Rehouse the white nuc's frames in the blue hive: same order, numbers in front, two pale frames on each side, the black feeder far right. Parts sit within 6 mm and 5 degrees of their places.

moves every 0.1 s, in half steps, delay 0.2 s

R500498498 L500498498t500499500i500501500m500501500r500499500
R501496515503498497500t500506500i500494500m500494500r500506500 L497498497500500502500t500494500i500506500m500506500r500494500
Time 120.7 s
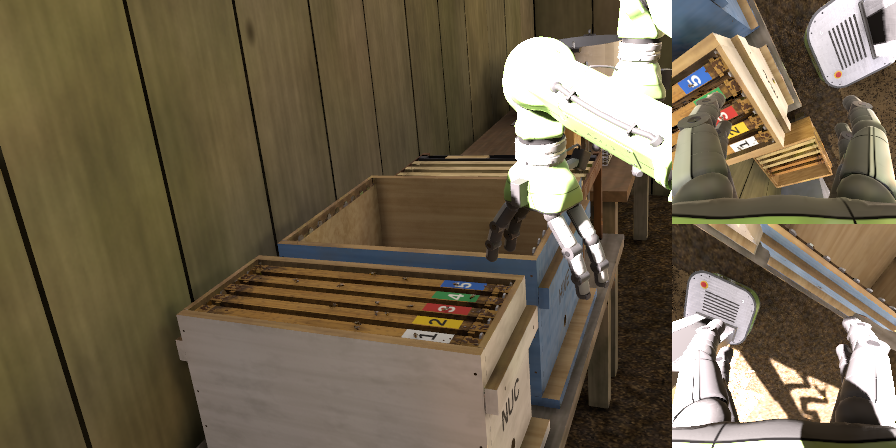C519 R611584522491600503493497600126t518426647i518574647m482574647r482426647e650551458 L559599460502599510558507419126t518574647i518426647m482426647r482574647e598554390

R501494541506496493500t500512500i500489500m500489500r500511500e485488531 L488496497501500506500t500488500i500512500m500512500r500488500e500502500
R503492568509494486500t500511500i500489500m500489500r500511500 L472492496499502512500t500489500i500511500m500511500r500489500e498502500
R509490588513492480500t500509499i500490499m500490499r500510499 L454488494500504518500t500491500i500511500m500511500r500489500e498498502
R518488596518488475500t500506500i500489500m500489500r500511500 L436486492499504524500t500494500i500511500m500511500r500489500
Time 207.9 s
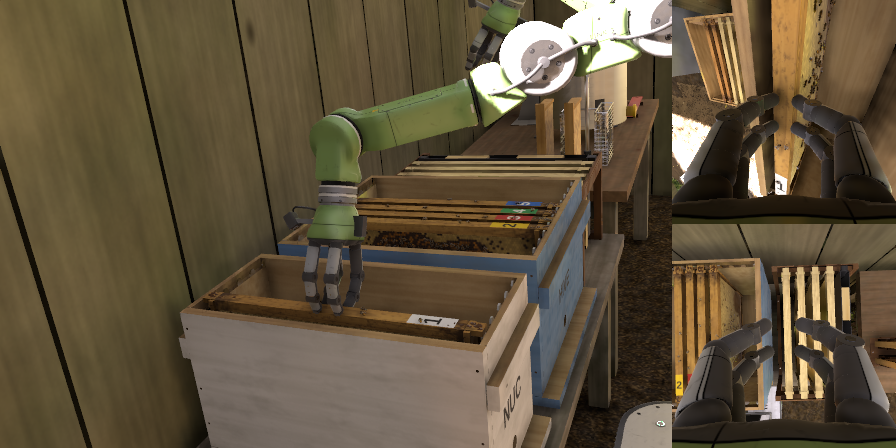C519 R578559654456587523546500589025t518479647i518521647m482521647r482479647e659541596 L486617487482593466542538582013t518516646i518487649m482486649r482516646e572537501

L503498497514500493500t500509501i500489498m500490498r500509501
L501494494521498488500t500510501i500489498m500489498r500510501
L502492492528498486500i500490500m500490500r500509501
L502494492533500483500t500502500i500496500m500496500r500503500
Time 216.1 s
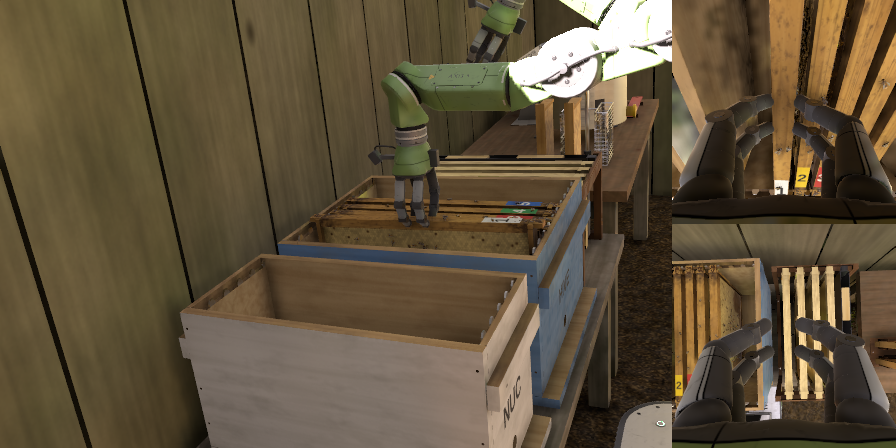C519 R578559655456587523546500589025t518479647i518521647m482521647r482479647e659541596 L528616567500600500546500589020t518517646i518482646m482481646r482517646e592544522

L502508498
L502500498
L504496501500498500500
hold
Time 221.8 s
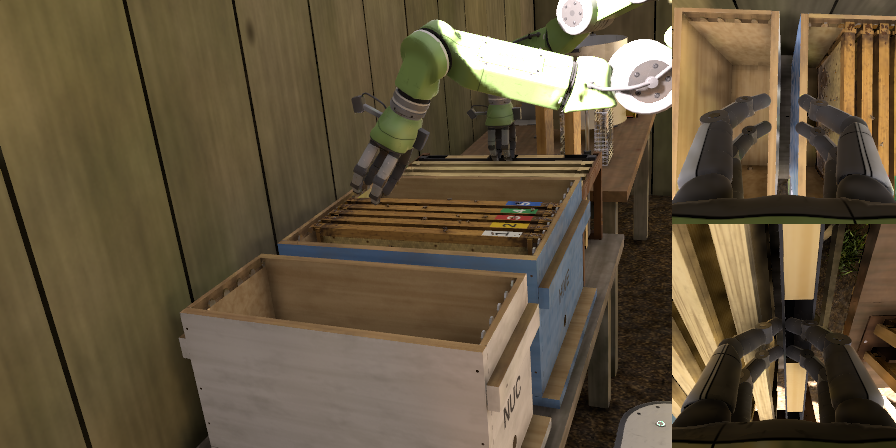C519 R599629703500600500546500589001t518492647i518509647m482509647r482492647e637535643 L508587532455587523546500589030t518523647i518477646m482477647r482523646e609549500

Rt500528482i500465475m500465475r500536473
Rt500529481i500462472m500462472r500539471
Rr500538472
Rr500537472
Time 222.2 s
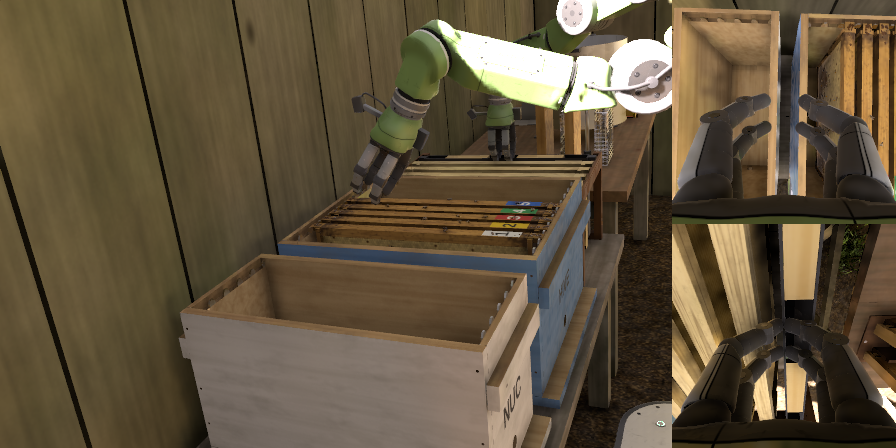C519 R599629703500600500546500589000t518494646i518507646m482507646r482494646e637535643 L508587532455587523546500589030t518523647i518477646m482477647r482523646e609549500

hold
R500488498
R500478498 Le496510501
R500462498
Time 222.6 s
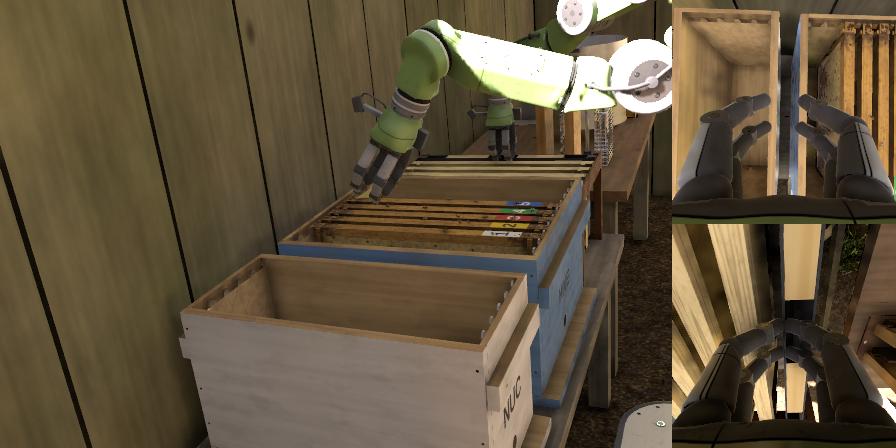C519 R599629703500600500546500589000t518494646i518507646m482507646r482494646e637535643 L508587532455587523546500589030t518523647i518477646m482477647r482523646e609549500

R500452498
R501454496
R501466496
R501480496
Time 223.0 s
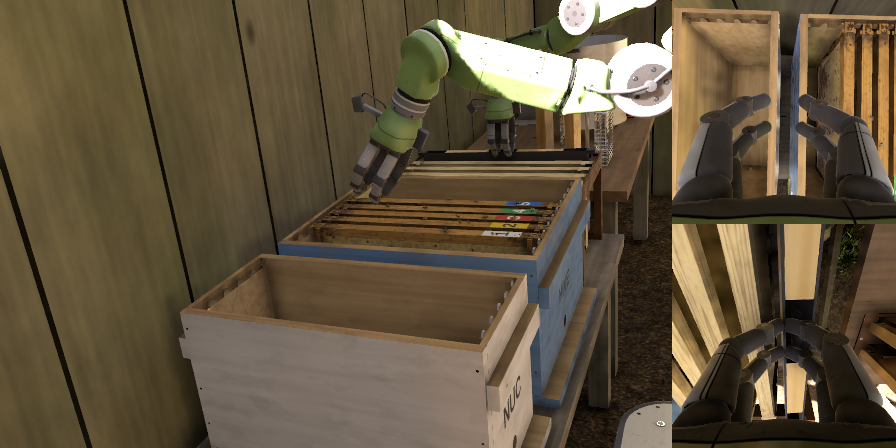C519 R599624704500600500546500589000t518495646i518507646m482507646r482494646e638535641 L508587532455587523546500589030t518523647i518477646m482477647r482523646e609550500

hold
hold
hold
R500490498
